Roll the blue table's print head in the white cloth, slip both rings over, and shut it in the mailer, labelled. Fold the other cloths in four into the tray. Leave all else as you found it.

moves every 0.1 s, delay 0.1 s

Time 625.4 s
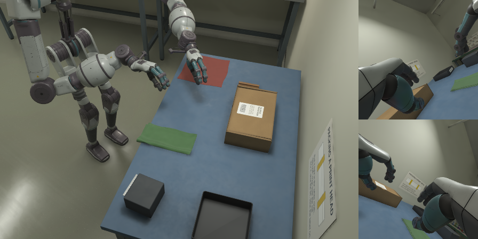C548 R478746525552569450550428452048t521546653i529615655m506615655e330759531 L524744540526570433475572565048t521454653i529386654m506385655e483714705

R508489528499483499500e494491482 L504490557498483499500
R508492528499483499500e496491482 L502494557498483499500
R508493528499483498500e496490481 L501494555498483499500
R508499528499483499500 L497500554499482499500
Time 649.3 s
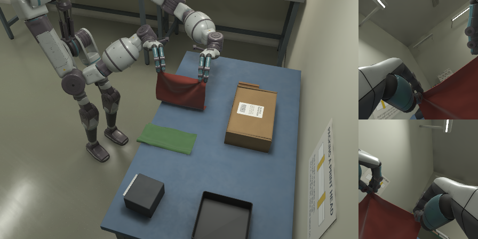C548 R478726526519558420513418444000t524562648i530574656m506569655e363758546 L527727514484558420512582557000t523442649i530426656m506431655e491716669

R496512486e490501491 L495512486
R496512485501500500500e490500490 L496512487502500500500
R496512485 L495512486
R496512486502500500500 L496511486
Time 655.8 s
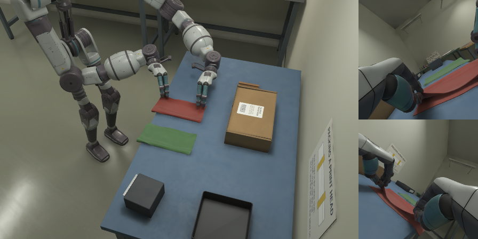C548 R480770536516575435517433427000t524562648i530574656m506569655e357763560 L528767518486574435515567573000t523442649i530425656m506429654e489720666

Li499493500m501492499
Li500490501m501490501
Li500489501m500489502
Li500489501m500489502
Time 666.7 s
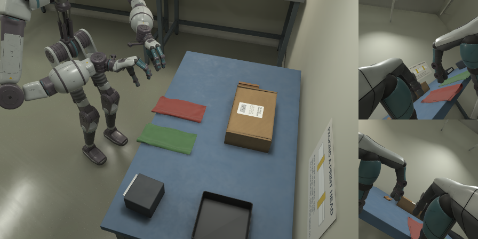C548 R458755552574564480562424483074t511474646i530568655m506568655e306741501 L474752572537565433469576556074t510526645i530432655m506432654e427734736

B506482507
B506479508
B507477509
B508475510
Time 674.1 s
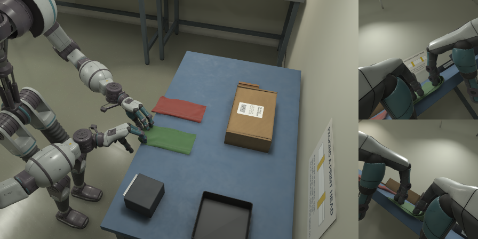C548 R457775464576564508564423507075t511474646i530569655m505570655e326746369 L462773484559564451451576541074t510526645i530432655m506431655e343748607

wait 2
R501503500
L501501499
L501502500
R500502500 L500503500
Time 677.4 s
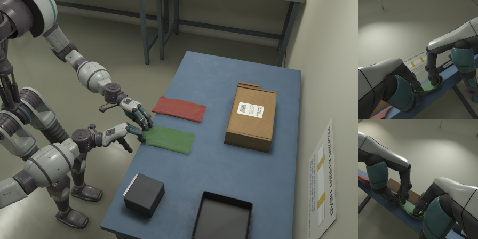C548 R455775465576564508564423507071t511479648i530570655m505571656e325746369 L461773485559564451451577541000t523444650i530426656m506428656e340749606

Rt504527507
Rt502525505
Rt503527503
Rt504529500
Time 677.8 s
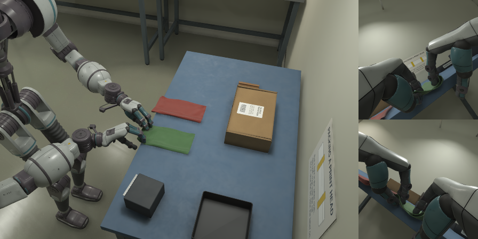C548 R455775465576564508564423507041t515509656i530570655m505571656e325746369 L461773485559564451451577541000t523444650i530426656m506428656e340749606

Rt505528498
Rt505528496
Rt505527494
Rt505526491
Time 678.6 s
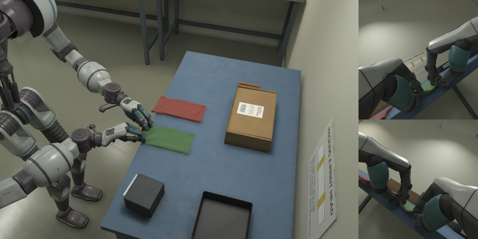C548 R455776465576564508564423507000t525557650i530575657m505573656e325746369 L461773485559564451451577541000t523444650i530426656m506428656e340749606

hold
hold
hold
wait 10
R503497499 L501498500
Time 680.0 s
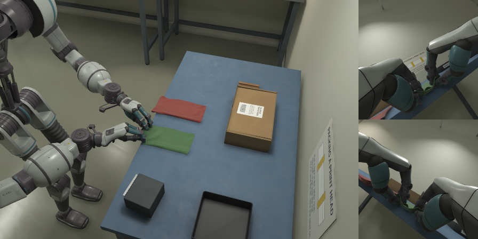C548 R455776465576564508564424507000t525560648i530578657m505574656e325746369 L461773485559564451451577541000t523444650i530426656m506428656e340749606

R504493499 L501494500
R505487498 L502488500e516491514
R504483499 L503483500e522489517
R504476498e508494493 L505476499e529486520
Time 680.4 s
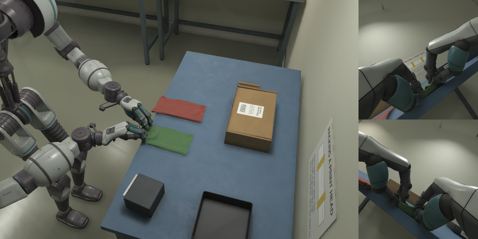C548 R456771464576564508564423507000t525566645i531581658m505570656e326745368 L461769485559564451451576541000t523443649i531426656m506430655e345746611

R506472498e511494492 L507473498e534484521
R510468497500500499500e513492492 L511468496499500499500e538484519
R513468496500500499500e515493493 L513468496e538484516
R515468495e516492493 L516468496e538485512
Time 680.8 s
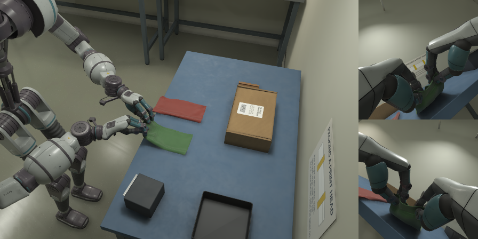C548 R460759463577564508563423507000t525566645i531581658m505570656e331742365 L465757484559564451451577541000t523443649i531426656m506430655e360740618

R516469495500500499500e518492493 L516469495499501499500e537485509
R518469494e519491494 L518469494e536486506
R519471494500500499500e519491494 L519471494e535487504
R520470493501500498500e520490495 L521471494499500499500e534488501
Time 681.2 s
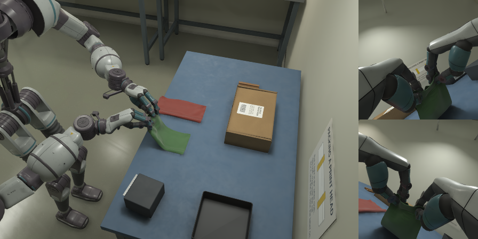C548 R467747461577563508563422507000t525566645i531581658m505570656e339739362 L472745481560563450452578540000t523443649i531426656m506430655e374734621

R521473494 L522472494e533489500
R522473493500500499500 L522472493499500499500e532489498
R523473493500500499500 L523472493499500499500
R523473492500500498500 L523473493
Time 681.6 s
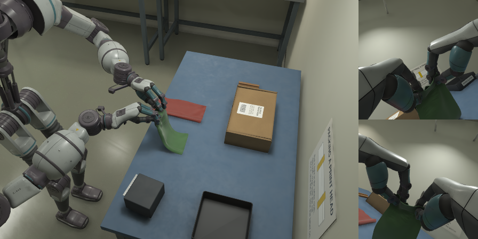C548 R476736459578562508561421506000t525566645i531581658m505570656e347734360 L481733479561561449453579539000t523443649i531426656m506430655e387730621

R523475492 L523475492499500499500
R523475491 L524475491
R524475490500500499500e521485494 L524476489
R525477488e520484493 L526477489500500499500
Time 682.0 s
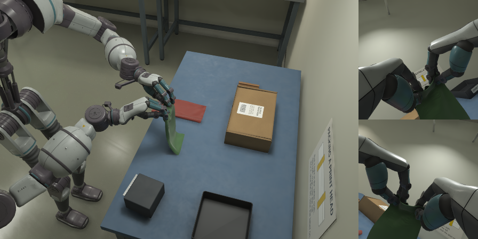C548 R485726455579560508560420507000t525566645i531581658m505570656e355730359 L490723475561560449454580539000t523443649i531426656m506430655e399726618

R526479487500500499500e518485493 L526479487
R526480486e516486494 L526479486499500499500
R525480485e516485494 L525479485
R524480484500500499500e514484493 L524480484
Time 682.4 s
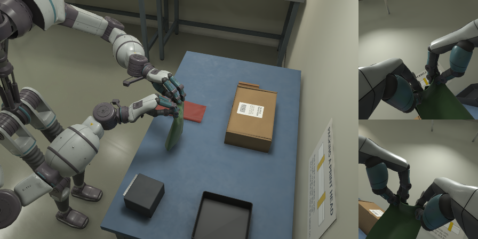C548 R496717450580560509559420507000t525566645i531581658m505570656e362724356 L501715470562559448454581538000t523443649i531426656m506430655e411723612

R522482482e511484493 L523482483
R520484479e507485491 L520484480
R516485476e503485489 L516486477
R512490472e497486487 L511489472
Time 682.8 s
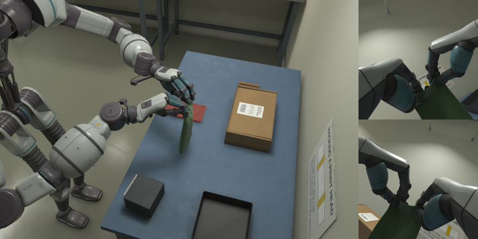C548 R504711442580559508559419506000t525566645i531581658m505570656e365718353 L509709462562559448454580538000t523443649i531426656m506430655e421721604

R509490469e493485485 L508490468
R506493467e489485484 L506492466
R504494465e487485484 L504495465500500499500
R504494465e486485484 L503493465
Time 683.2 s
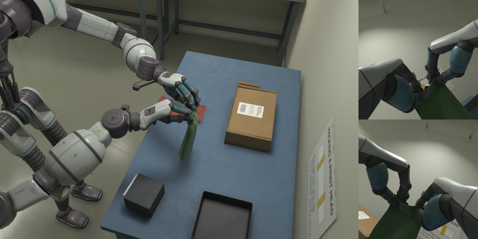C548 R507708429580559508559419506000t525566645i531581658m505570656e362712347 L512705449562559448455581538000t523443649i531426656m506430655e428723592

R504494464e486485485 L503494465
R503496464e486487486 L503494465
R503495464e486487486 L503494464
R502496464e486487487 L501496464
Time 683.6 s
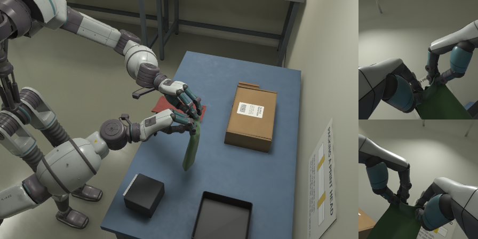C548 R508705414580559508559419506000t525566645i531581658m505570656e356706341 L513703435562559448455581538000t523443649i531426656m506430655e434725578

R501496465e485488488 L500496464
R499497464e483489489 L498497465
R496499465e482490489 L496499465
R495500464e481491489 L495499465
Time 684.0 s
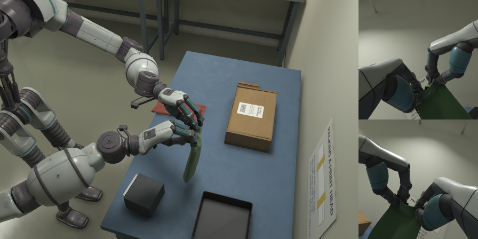C548 R508704400580559509558419506000t525566645i531581658m505570656e350701336 L513702420562559448455581538000t523443649i531426656m506430655e437727564

R494501464e481492490 L494500464
R494501464e481493492 L494501464
R494500465e482492493 L493500464
R494501464 L493500465
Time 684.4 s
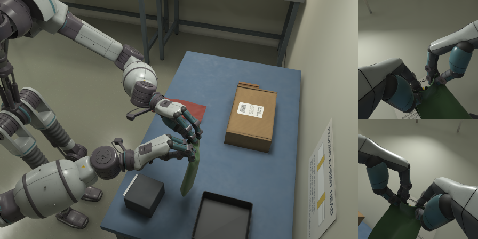C548 R505704386581559508558419506000t525566645i531581658m505570656e342698332 L511702406562559448455581538000t523443649i531426656m506430655e438729550

R494502465 L493501465
R494502466 L494502466e501502468
R495501468 L494501467
R495502473 L495501472
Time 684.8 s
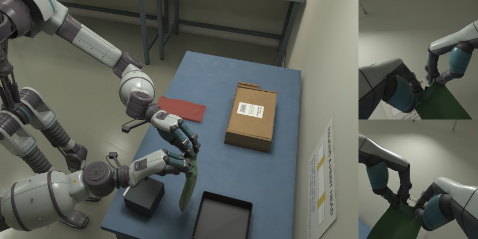C548 R503705372580559509558419506000t525566645i531581658m505570656e336696330 L508703392562559448455581538000t523443649i531426656m506430655e438729537

R496500477 L496500478
R497500485 L497499485
R498500490 L497500490
R499501495
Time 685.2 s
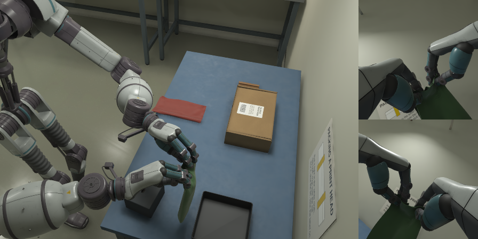C548 R502705365581559509558419506000t525566645i531581658m505570656e333696330 L507703385562559448455581538000t523443649i531426656m506430655e437730530

R500500498 L500500499
hold
hold
hold
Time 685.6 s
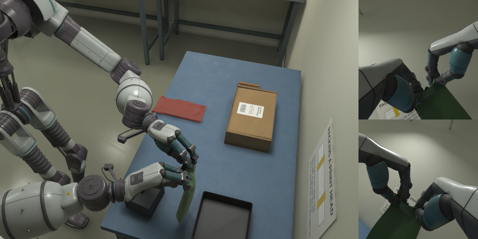C548 R502705365581559509558419506000t525566645i531581658m505570656e332696330 L507703385562559448455581538000t523443649i531426656m506430655e437730530

hold
hold
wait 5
R502500499 L502500499
R504500499 L504500499
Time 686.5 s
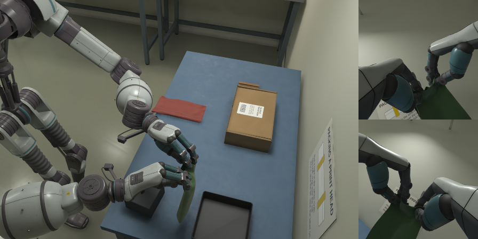C548 R502705365581559509558419506000t525566645i531581658m505570656e333696330 L507703385562559448455581538000t523443649i531426656m506430655e437730530

R507500498 L506500498
R509501498500500501500 L509501497
R512501497 L512501496500500501500e506492497
R514500495 L514500495
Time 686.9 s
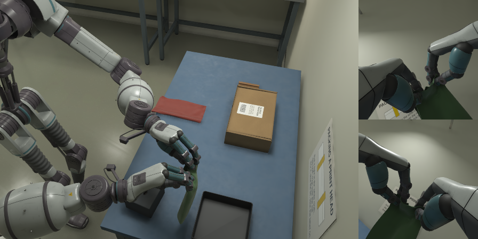C548 R504705364580559509559419506000t525566645i531581658m505570656e336695330 L510703384562559448455581538000t523443649i531426656m506430655e438729528

R516501495 L516500495
R517501495500500501500 L516502495
R517501495 L517502496501500500500
R516502495 L516502496
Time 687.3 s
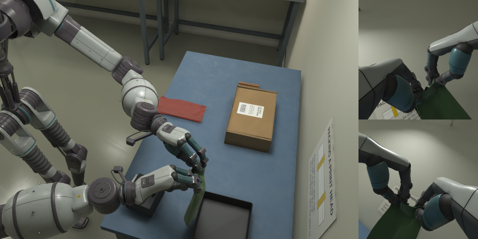C548 R511705362580560509559420506000t525566645i531581658m505570656e342694331 L516703382562559448454581538000t523443649i531426656m506430655e440726526

R514506496500500501500 L514505496501500501500
R513507496 L513508496
R511509496 L511509496
R510513497500500501500 L510513496
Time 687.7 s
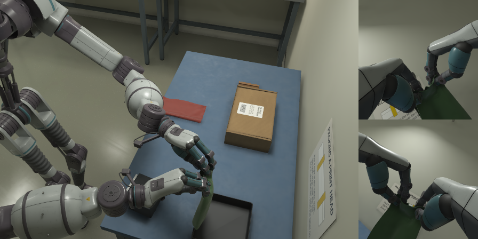C548 R517707360579560509560420506000t525566645i531581658m505570656e347695332 L522705380561561449453580539000t523443649i531426656m506430655e441724524

R509514497 L509515497500500501500e500500497
R509513497 L509514498
R509516498 L509515498
R509516497499501501500 L508516497501500500500
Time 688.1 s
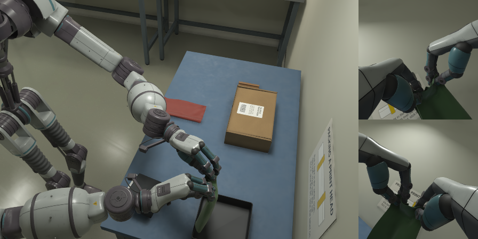C548 R520713359579561509561421506000t525566645i531581658m505570656e350699335 L526711379561561449453579539000t523443649i531426656m506430655e441725522

R509515498 L509514497
R510513497 L510513497
R511512497 L511513497500500501500
R513511496 L512512496
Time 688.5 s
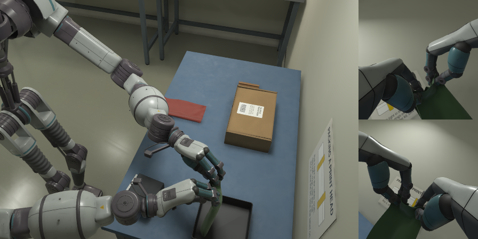C548 R524719358578562508561421507000t525566645i531581658m505570656e354702338 L530717378561562450453579540000t523443649i531426656m506430655e439725519

R514509495 L514509496
R515510495500500501500 L515510496
R515510495 L515510496501500501500
R515509496500500501500 L514509495
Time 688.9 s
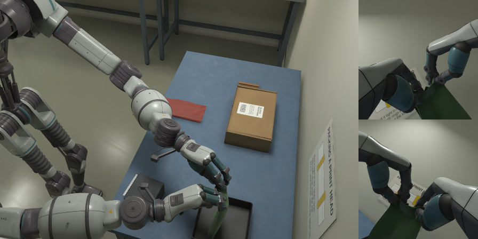C548 R530723356578562508562422507000t525566645i531581658m505570656e360704341 L535721376560562450452578540000t523443649i531426656m506430655e439724515

R514511497 L514510496
R513510496 L513512496
R513511496 L512512496e501495490
R513511496500500501500 L512511496e501494490
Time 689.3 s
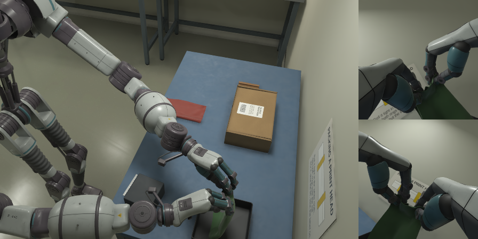C548 R535728354577563508562422507000t525566645i531581658m505570656e365706345 L541726375559563450451578540000t523443649i531426656m506430655e440722511

R513511496 L513511496501500500500e500495489
R513512496 L513513496501500501500
R512513497 L512512496
R512510496499501500500 L511510497
